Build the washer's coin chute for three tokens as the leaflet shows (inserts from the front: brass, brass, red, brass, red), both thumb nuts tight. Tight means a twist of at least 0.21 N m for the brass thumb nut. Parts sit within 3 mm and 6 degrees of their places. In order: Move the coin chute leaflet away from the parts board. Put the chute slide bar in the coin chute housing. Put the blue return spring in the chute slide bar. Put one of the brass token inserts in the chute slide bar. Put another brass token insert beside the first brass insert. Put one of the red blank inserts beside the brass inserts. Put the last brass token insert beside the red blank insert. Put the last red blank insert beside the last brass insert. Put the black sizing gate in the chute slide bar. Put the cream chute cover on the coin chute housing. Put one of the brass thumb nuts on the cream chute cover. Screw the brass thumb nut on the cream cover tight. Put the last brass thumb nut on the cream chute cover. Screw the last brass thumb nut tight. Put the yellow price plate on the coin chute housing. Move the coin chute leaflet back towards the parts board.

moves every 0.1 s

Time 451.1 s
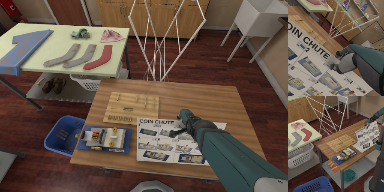C555 R541643311500600498512502599000t518539624i528552625m503553625e533531218 E585555

Rt500503499i499499499m500499499
R498502500t500498500i501501500m500502500
Rt500496500i502503500m500503500
Rt499492500i502508500m500508500
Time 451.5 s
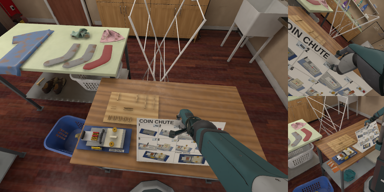C555 R541643312500600499512501599004t518537624i529555625m503556625e533531218 E585555

Rt498484500i498515500m500514500
Rt498487500i496514500m501512500
R500499499501500500500t498493500i494508500
hold
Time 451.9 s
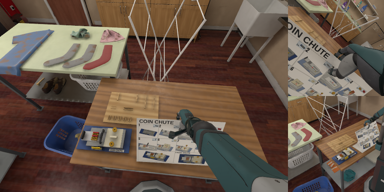C555 R540643312501600500511500599031t516523624i525570625m504569625e533531218 E585555

Rt499501501i496500501
R500496500t500498501i498502501m500503501
R500485500m500503500
R500472500t500493500i499506500m500507500
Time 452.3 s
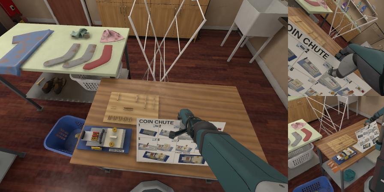C555 R540641311501600501511499599034t515522625i522571626m504572625e532531216 E585555

R500461499
R500458499t500493500i500507499m500506500
R500464499t500496500
R500475500i500503500
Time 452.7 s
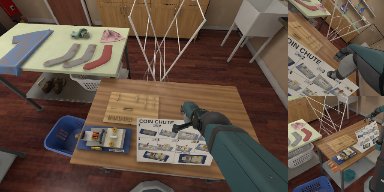C555 R541627311501600501511499599047t515516624i521577625m504578625e531529206 E585555

R500489500
hold
R500500500
hold
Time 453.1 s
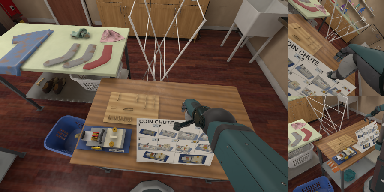C555 R540622311501600501511499599050t515514624i521580626m504579625e531528204 E585555

hold
hold
hold
hold
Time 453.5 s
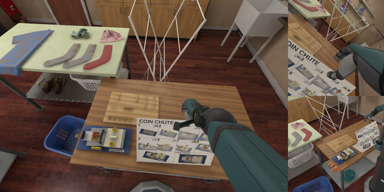C555 R540622311501600501511499599050t515514624i521580626m504579625e531528204 E585555

hold
hold
hold
hold
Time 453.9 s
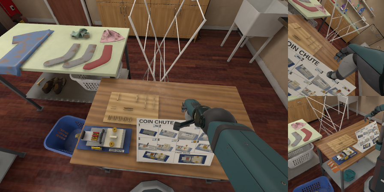C555 R540622311501600501511499599050t515514624i521580626m504579625e531528204 E585555

done
